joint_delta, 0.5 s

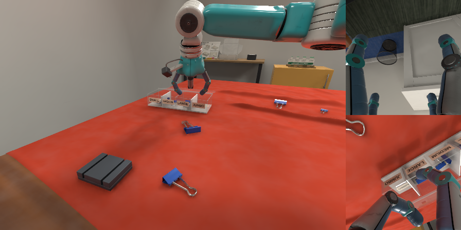R joints 46 73 -37 102 59 -94 84, 502 -475 818, 22 -31 -93, 60 -71 38, 63, tips 0 23 84, 34 0 123, 0 100 105, -35 0 124. L joints 67 70 -46 121 74 -94 24, 476 286 904, 36 4 -93, -74 63 -26, 126, tips 0 73 123, 73 0 123, 0 -73 123, -73 0 123. Torso joints 325. Base. Head -43 22. Camera 146 -63 952, 68 -63 -37, -68 -73 0

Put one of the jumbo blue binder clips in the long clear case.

R436554517697600533473501t500500499i500500500m500500501r500500500 Lm500500500 B500500500
